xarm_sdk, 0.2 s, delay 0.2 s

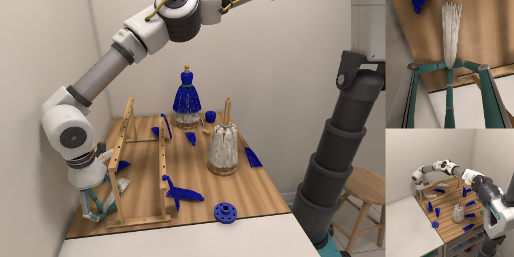R 273 -774 11, -13 1 -99, 56 83 -7, 9, tips 0 -12 198, 9 6 198, -9 5 198. Base. Camera 683 -514 518, -87 -3 -49, -4 100 1
arm.set_servo_cartesian([272.6, -774.1, 11.0, -176.2, -6.6, 145.6])
arm.set_gripper_position(45)
arm.move_thumb(0.0, -12.0, 198.3)
arm.move_index(9.5, 6.0, 198.1)
arm.move_middle(-8.5, 4.7, 197.6)
base.move(0.0, 0.0, 0.0)

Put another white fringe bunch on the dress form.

arm.set_servo_cartesian([273.2, -773.7, 14.7, -176.2, -6.6, 145.6])
arm.set_gripper_position(0)
arm.move_thumb(0.0, -6.5, 197.1)
arm.move_index(2.1, 0.9, 196.0)
arm.move_middle(-2.9, 1.4, 196.6)
base.move(-0.2, -0.1, 0.0)
